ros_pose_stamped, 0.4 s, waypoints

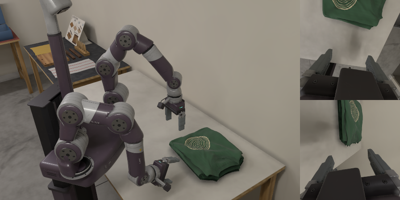R 366 56 197, 38 78 -49, 21 44 87, 94. L 330 238 328, -1 -1 -100, 78 -62 0, 94. Base. Camera 664 -891 1137, -32 80 -50, 94 34 -6
right_pose: {position: {x: 0.3660, y: 0.0562, z: 0.1969}, orientation: {x: 0.192, y: 0.842, z: 0.491, w: 0.113}}
right_gripper: {position: 0.0940}
left_pose: {position: {x: 0.3300, y: 0.2384, z: 0.3283}, orientation: {x: 0.901, y: 0.433, z: -0.006, w: 0.000}}
left_gripper: {position: 0.0940}
base: {forward: 0.0000, left: 0.0000, turn_left: 0.000}

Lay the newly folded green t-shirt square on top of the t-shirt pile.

finished: true
